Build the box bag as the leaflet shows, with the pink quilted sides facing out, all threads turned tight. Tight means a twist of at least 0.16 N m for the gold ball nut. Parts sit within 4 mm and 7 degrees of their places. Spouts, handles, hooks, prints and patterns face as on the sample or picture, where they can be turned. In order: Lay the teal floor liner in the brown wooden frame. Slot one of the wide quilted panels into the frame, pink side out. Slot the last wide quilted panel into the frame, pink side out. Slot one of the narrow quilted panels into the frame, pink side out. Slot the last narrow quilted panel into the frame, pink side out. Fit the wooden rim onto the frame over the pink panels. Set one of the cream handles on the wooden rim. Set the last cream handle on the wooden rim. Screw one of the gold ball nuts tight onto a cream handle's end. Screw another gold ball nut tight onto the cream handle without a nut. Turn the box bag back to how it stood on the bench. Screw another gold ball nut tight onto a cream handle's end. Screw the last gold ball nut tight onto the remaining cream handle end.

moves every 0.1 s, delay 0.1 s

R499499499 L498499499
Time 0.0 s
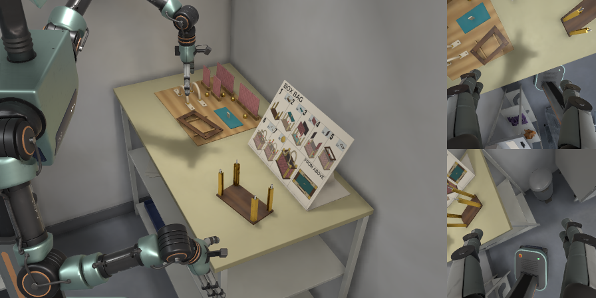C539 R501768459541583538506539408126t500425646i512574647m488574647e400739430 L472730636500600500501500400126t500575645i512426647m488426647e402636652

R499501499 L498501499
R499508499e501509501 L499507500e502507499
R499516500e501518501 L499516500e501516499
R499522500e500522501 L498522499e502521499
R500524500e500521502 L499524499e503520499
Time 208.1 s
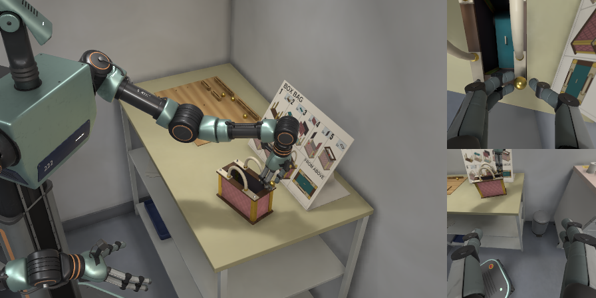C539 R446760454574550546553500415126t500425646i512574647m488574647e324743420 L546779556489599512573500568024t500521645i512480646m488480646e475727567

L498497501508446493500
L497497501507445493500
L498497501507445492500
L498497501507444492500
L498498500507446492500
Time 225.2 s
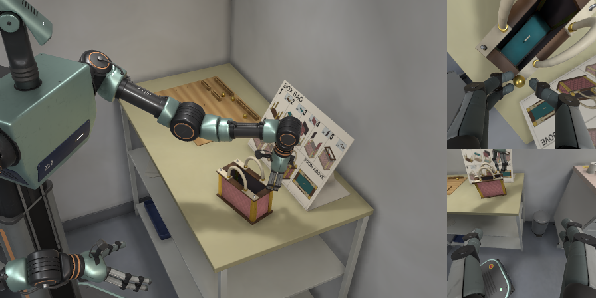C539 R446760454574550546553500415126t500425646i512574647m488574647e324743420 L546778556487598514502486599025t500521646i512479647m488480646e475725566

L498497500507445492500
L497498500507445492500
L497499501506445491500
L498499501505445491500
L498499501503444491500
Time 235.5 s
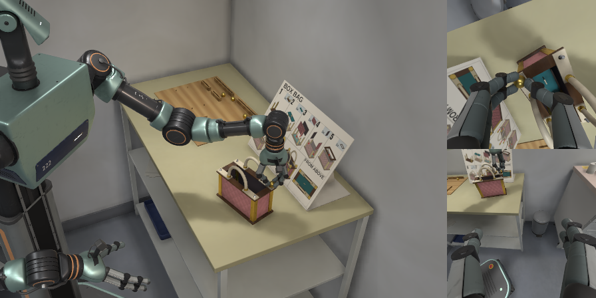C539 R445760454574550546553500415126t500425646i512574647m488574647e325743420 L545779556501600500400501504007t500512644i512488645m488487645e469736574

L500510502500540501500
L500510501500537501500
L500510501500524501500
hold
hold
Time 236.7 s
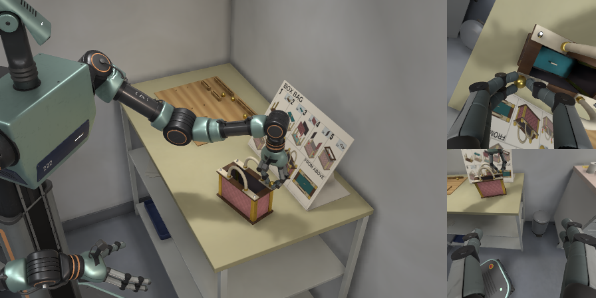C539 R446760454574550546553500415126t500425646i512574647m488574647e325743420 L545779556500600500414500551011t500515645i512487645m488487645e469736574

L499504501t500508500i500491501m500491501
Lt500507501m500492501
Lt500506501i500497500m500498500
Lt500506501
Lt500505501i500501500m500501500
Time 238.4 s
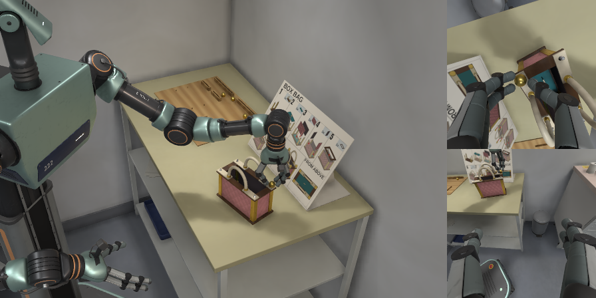C539 R446760454574550546553500415126t500425646i512574647m488574647e324743420 L545777556500600500403500474024t500521645i512480647m488481647e469736574

L500499500500448500500t500499500i500500499
L500500500500447500500i500502499m500501499
L500501500500447500500t500498499
L500501500500447499500
L500500500500447499500
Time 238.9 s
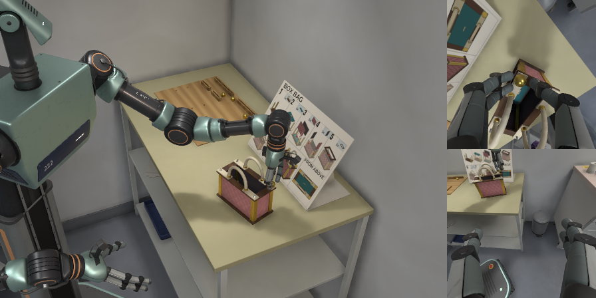C539 R446760454574550546553500415126t500425646i512574647m488574647e324743420 L545778555499600500468500405026t500522646i512479646m488479646e470736574

L499500501500451500500
L499500501500468500500
hold
hold
Lt500495500i500504500m500504500
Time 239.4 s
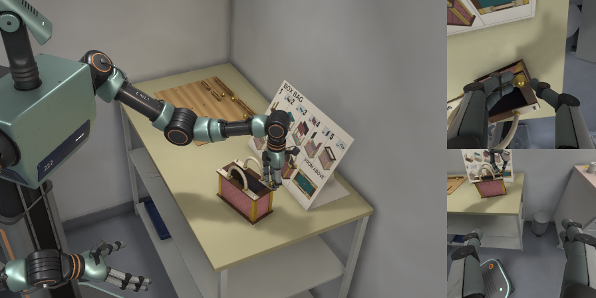C539 R446760454574550546553500415126t500425646i512574647m488574647e324743420 L546778555500600500524500403026t500522646i512479646m488479646e470736574

hold
Lt500495500i500505500m500505500
Lt500495500i500505500m500505500
Lt500495500i500505500m500505500
Lt500499500i500505500m500505500
Lt500493497i500504498m500504498
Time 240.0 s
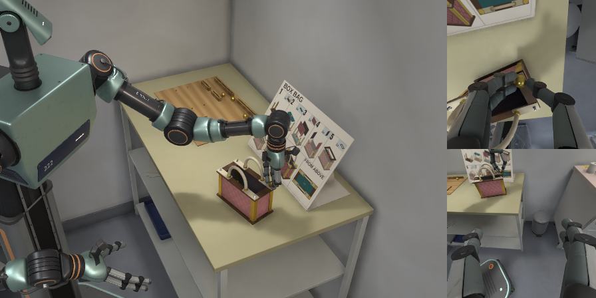C539 R446760454574550546553500415126t500425646i512574647m488574647e324743420 L546778555500600500524500403014t500516646i512485647m488485647e470736574

Lt500481491i500513494m500513494
Lt500471483i500521489m500521489
Lt500469482i500523489m500523489
hold
Li500523489
Lt500474485i500522490m500520491
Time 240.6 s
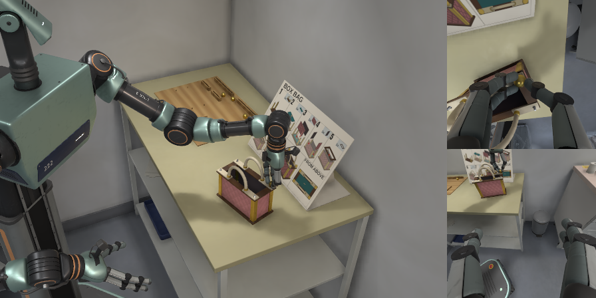C539 R446760454574550546553500415126t500425646i512574647m488574647e324743420 L546778555500600500524500403008t500512644i512487646m488487646e470736574

L499502501t500479489i500517492m500516493
L499505501t500480490i500517493m500515494
L499508501t500478489i500518492m500516493
L499510502500503501500t500475487i500520491m500519492
L499510502500520501500t500473484i500522489m500521490
L498510502500539501500t500472483i500523489m500522490
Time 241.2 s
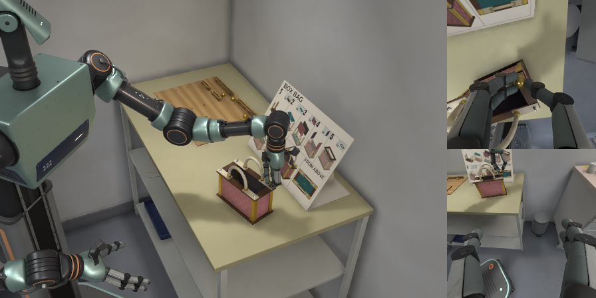C539 R445760454574550546553500415126t500425646i512574647m488574647e324743420 L546778555501600500522500402008t500512645i512487646m488487645e470736573

L498510502500548501500
L498510502499549501500
L499510502499551501500
L499510502500547501500
L499510502500530501500
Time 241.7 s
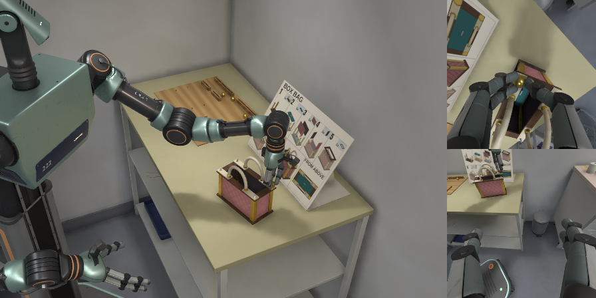C539 R445760454574550546553500415126t500425646i512574647m488574647e325743420 L545779555501600500438501422008t500512644i512487645m488487645e469736574

L499510501499512501500
hold
hold
L500510502500517501500
L499510502500533501500
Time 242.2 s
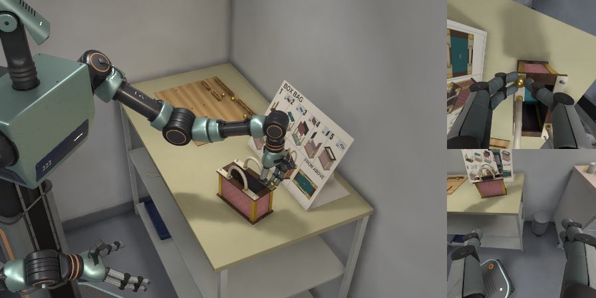C539 R445760454574550546553500415126t500425646i512574647m488574647e325743420 L545779555501600500423501436008t500512644i512487645m488487645e469736574

L499510502500539501500
L500510502500537501500
L500510501500524502500
hold
L500510501499502501500
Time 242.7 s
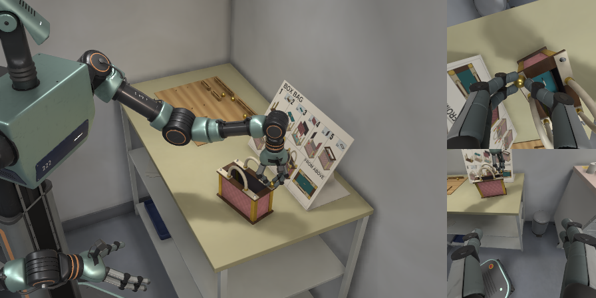C539 R445760454574550546553500415126t500425646i512574647m488574647e325743420 L545779556501600501401501486008t500512644i512487645m488487645e469736574

hold
hold
L500510501500519501500
L500510501500538501500
L500510501500545501500
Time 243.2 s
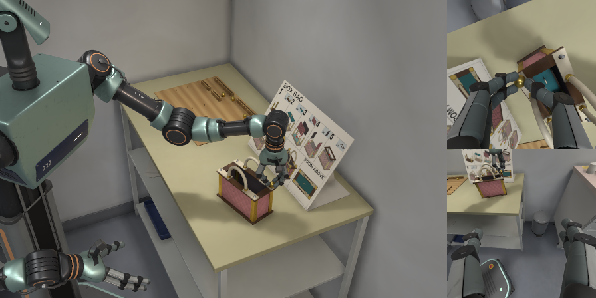C539 R445760454574550546553500415126t500425646i512574647m488574647e325743420 L545779556501600500400501497008t500512644i512487645m488488645e469736574

L500510502500542502500
L499510501500527502500
L499510501500511501500
hold
hold
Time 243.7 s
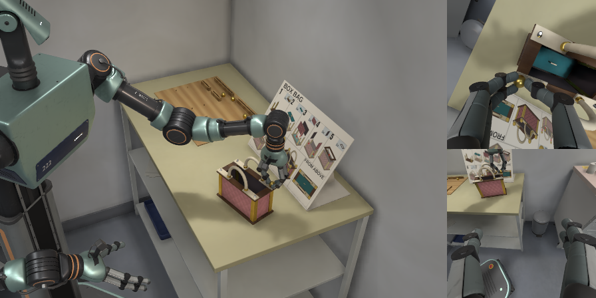C539 R445760454574550546553500415126t500425646i512574647m488574647e325743420 L545779556501600500414501551008t500512644i512487645m488488645e469736574

L499507500t500478489i500517493m500517493
L499506500t500492497i500506498m500506498
L500505500t500501500i500499500m500499500
Lt500502500i500498500m500498500
Lt500502499i500497500m500497500
Lt500503499i500495500m500495500
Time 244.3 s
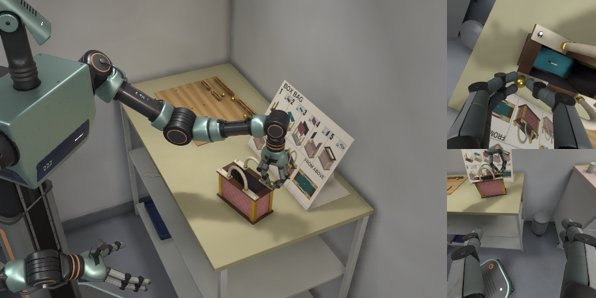C539 R446760454574550546553500415126t500425646i512574647m488574647e325743420 L545779556500600500414500551012t500516645i512486645m488486645e469736574

Lt500506500i500492501m500492501
Lt500507501i500492501m500492501
Lt500506501i500495501m500495501
L498500501t500506502i500498501m500498501
Lt500505502
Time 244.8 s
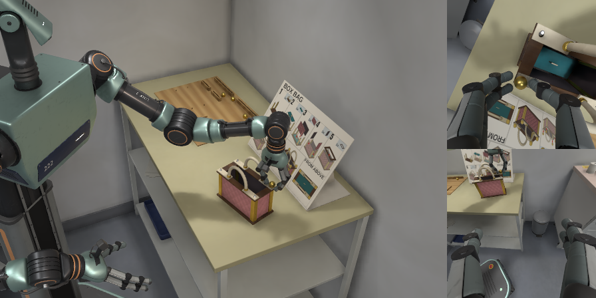C539 R446760454574550546553500415126t500425646i512574647m488574647e324743420 L545780556500600500414500551026t500521644i512478646m488478646e469736574

Li500501500m500501500
hold
hold
L499498501t500499500i500502500m500501500
L499494501500497500500t500493498i500505499m500505499
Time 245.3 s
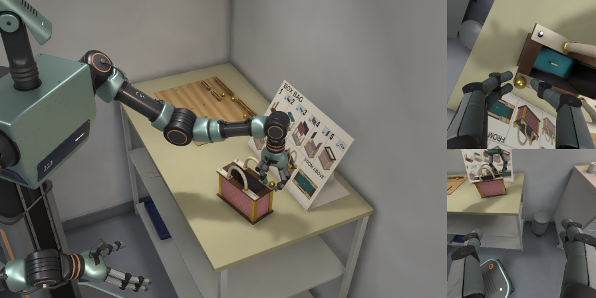C539 R446760454574550546553500415126t500425646i512574647m488574647e324743420 L545780556500600500414500551029t500524645i512478647m488478646e469736574

L499494500500479500500t500487495i500509497m500509497
L499495500500459500500t500486495i500511497m500511497
L498497499500448500500t500504502i500497501m500497501
L499497499500447499500t500509504
L499498499500448499500t500510504i500492502
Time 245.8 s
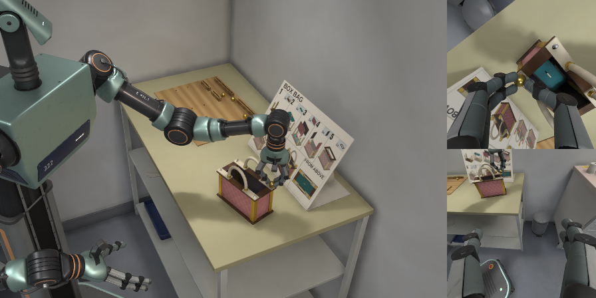C539 R446760454574550546553500415126t500425646i512574647m488574647e324743420 L545778556499600500400499503010t500513642i512486645m488486644e469736574

L500498500500447500500t500504501i500497501
L500499500500447500500
L500500500500447500500
L499501500500446500500
L500500500500447500500
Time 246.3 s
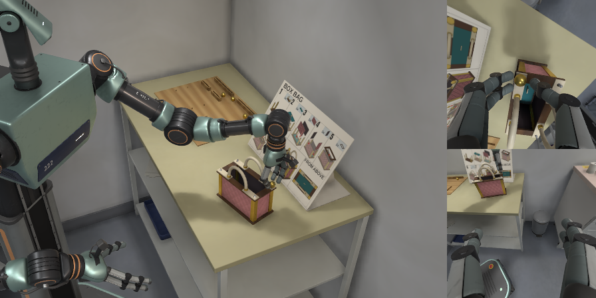C539 R446760454574550546553500415126t500425646i512574647m488574647e324743420 L545778555500600500442500419026t500522646i512479647m488479646e470736574

L500500501501447500500
L500500501501451500500
L499500500500470500500
hold
L499499501500498499500
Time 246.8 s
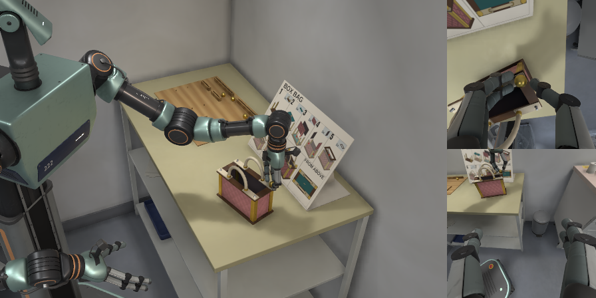C539 R446760454574550546553500415126t500425646i512574647m488574647e324743420 L546778555499600500523500403026t500522645i512479647m488479646e470735574

Lt500496500i500505500m500504500
L499499501500500500500t500495500
Lt500495500i500505500m500504500
Lt500495500i500506500m500504500
Lt500495500i500505500m500504500
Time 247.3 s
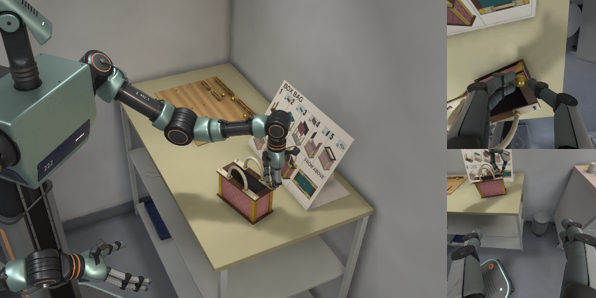C539 R446760454574550546553500415126t500425646i512574647m488574647e324743420 L546778555500600500524500403018t500518645i512484647m488483646e470736574

Lt500495500i500503500m500504500
Lt500501500i500500499m500505500
Lt500494498i500506498m500504499
Lt500481491i500516493m500512494
Lt500475487i500520491m500517492
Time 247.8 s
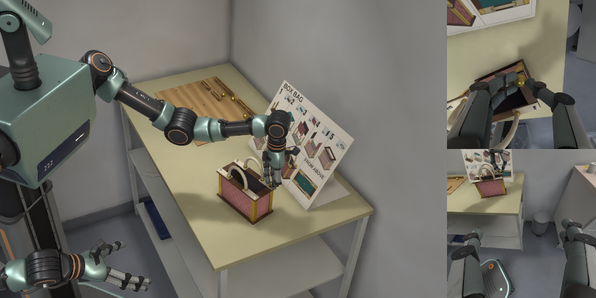C539 R446760454574550546553500415126t500425646i512574647m488574647e324743420 L546778555500600500524500403011t500515646i512487647m488487647e470736574

Lt500477488i500517493
hold
L499500501i500517493
L499502501
L499505501t500477488i500518492m500517492
L499508501t500474486i500520491m500519491
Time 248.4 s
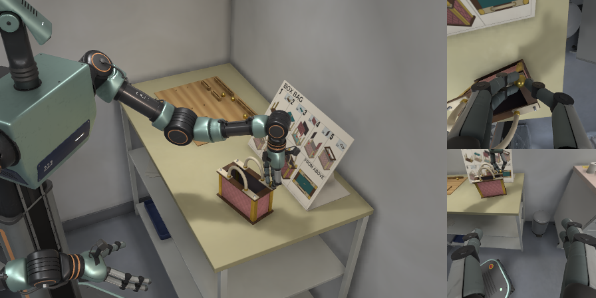C539 R446760454574550546553500415126t500425646i512574647m488574647e324743420 L546778555500600500524500403008t500513645i512488646m488488646e470736574

L499510501500503500500t500472483i500523489m500522489
L498510501500519501500t500470482i500524488
L498510501500536501500t500471483
L498510501499543501500m500523489
L498510502499546501500
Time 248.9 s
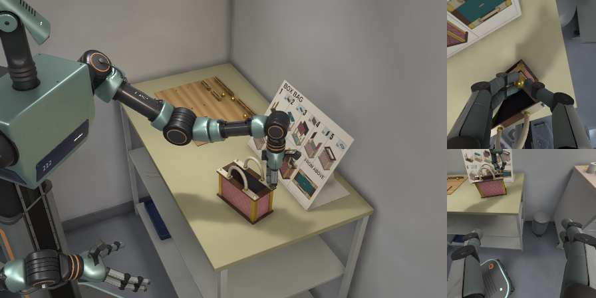C539 R445760454574550546553500415126t500425646i512574647m488574647e325743420 L545779555501600501490501401007t500512644i512488646m488488645e470736573

L498510502500547501500
L498510502500544501500
L499510502500528501500
hold
L499510501
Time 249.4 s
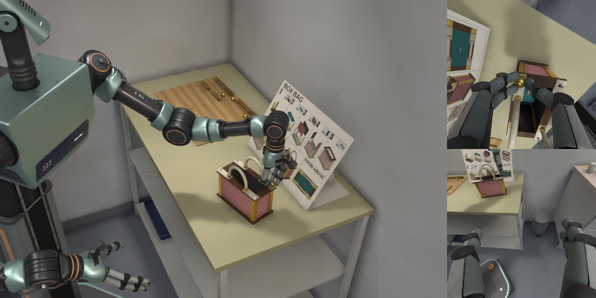C539 R445760454574550546553500415126t500425646i512574647m488574647e325743420 L545779555501600500431501428007t500512644i512489646m488488645e469736574

L499510501499501502500
hold
hold
L499510501500519501500
L498510502500537501500
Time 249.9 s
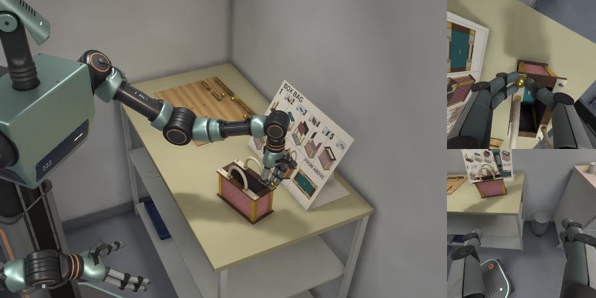C539 R445760454574550546553500415126t500425646i512574647m488574647e325743420 L545779555500600500429500430007t500512644i512489646m488488645e470736574

L498510502500546501500
L499510502500547501500
L499510502500546501500
L499510502500546501500
L499510502500546502500
